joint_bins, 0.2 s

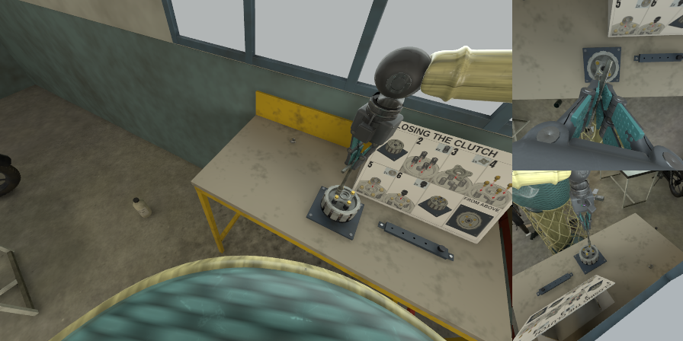R joints 127 53 60 129 -73 -78 -71, 554 -192 301, 0 0 -100, -64 -77 0, 8. Torso joints 735. Base. Camera 126 11 728, 63 10 -77, 15 -99 0

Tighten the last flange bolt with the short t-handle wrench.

126 135 131 132 121 127 68 0 128 128 128 128
